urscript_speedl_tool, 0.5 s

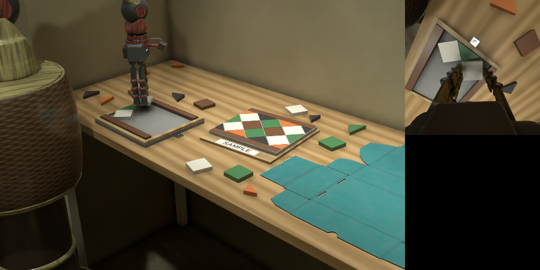R -225 645 1665, 0 100 0, 14 0 99, 54. Base. Camera 709, -2 43 90, 100 5 0

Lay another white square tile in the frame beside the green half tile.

speedl(in_tool([0.002, 0.000, 0.011, 0.00, 0.00, -0.13]), a=5)
rq_move(166)
set_base([0.000, 0.000, 0.000])
